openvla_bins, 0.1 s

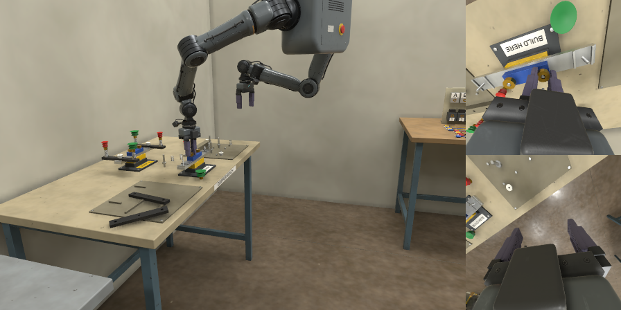R 70 -276 1924, 3 96 28, 66 -23 71, 94. L -201 -11 1659, 3 96 28, -72 21 -66, 24. Base. Camera 544, -3 -96 -28

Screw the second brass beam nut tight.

128 128 128 128 128 128 255 128 128 128 129 167 140 28 128 128 128
